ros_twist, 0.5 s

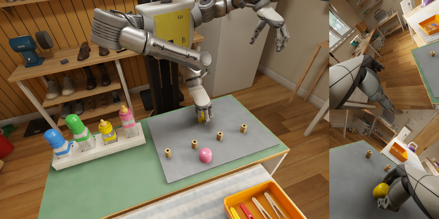R 588 -106 875, 0 0 -100, 99 -13 0, 38, tips 14 24 133, 26 79 135, 7 78 134, -11 43 68. L 531 243 1096, 0 0 -100, -96 -29 0, 104, tips 9 10 133, 25 -112 135, 7 -113 135, -11 -113 131. Base. Camera 1024 -445 1413, -70 26 -66, 42 90 -9

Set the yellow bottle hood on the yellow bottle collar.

right_twist: {linear: {x: -0.018, y: -0.088, z: 0.117}, angular: {x: -0.06, y: -0.05, z: -0.14}}
right_gripper: {position: 0.023}
right_thumb: {thumb_x: -0.001, thumb_y: -0.002, thumb_z: 0.002}
right_index: {index_x: -0.001, index_y: -0.003, index_z: 0.001}
right_middle: {middle_x: 0.000, middle_y: -0.003, middle_z: 0.001}
right_ring: {ring_x: 0.000, ring_y: 0.002, ring_z: -0.008}
left_twist: {linear: {x: 0.000, y: 0.001, z: 0.000}, angular: {x: 0.00, y: 0.00, z: 0.00}}
left_gripper: {position: 0.104}
left_thumb: {thumb_x: 0.000, thumb_y: 0.000, thumb_z: 0.000}
left_index: {index_x: 0.000, index_y: 0.000, index_z: 0.000}
left_middle: {middle_x: 0.000, middle_y: 0.000, middle_z: 0.000}
left_ring: {ring_x: 0.000, ring_y: 0.000, ring_z: 0.000}
cmd_vel: {linear: {x: 0.000, y: 0.000}, angular: {z: 0.000}}
